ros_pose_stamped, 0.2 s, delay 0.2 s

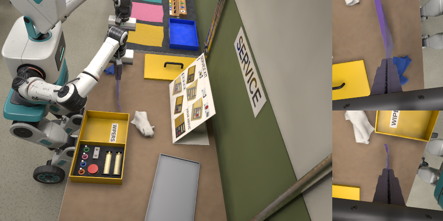R 427 -147 249, -1 14 -99, -100 6 2, 2. L 438 66 251, -2 -7 -100, -100 6 1, 2. Base. Camera 471 -1063 1131, 15 62 -77, 99 -8 13
right_pose: {position: {x: 0.4272, y: -0.1469, z: 0.2493}, orientation: {x: -0.684, y: 0.725, z: 0.055, w: 0.046}}
right_gripper: {position: 0.0020}
left_pose: {position: {x: 0.4380, y: 0.0660, z: 0.2510}, orientation: {x: 0.686, y: -0.727, z: 0.019, w: 0.028}}
left_gripper: {position: 0.0017}
base: {forward: 0.0000, left: 0.0000, turn_left: 0.000}

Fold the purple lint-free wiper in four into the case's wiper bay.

right_pose: {position: {x: 0.4408, y: -0.1488, z: 0.2690}, orientation: {x: -0.684, y: 0.726, z: 0.053, w: 0.046}}
right_gripper: {position: 0.0000}
left_pose: {position: {x: 0.4520, y: 0.0631, z: 0.2708}, orientation: {x: 0.686, y: -0.727, z: 0.019, w: 0.025}}
left_gripper: {position: 0.0000}
base: {forward: -0.0001, left: 0.0000, turn_left: 0.000}
